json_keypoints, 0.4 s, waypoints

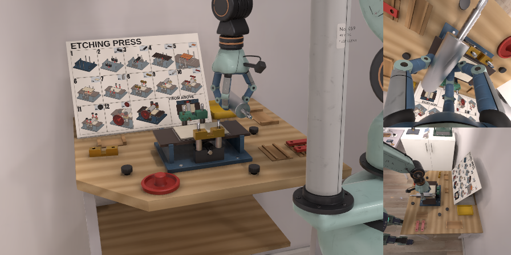R 401 168 137, 0 1 -100, 3 100 1, 25, tips 0 -35 147, 6 12 141, -6 12 141. Base. Camera -558 561 482, 89 -27 -36, -30 -95 -2
{"arm": {"points": [401.6, 166.3, 256.7, 400.7, 145.2, 136.5, 402.1, 189.9, 137.0], "thumb": [0.0, -34.7, 146.6], "index": [5.8, 11.7, 140.8], "middle": [-6.5, 11.6, 140.8]}, "base": [0.0, 0.0, 0.000]}

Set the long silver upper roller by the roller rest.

{"arm": {"points": [372.0, 78.9, 188.6, 371.0, 64.2, 68.5, 371.9, 93.9, 68.6], "thumb": [0.0, -4.2, 133.6], "index": [-9.0, -5.6, 127.5], "middle": [8.9, -5.4, 127.1]}, "base": [-0.2, -0.1, 0.000]}
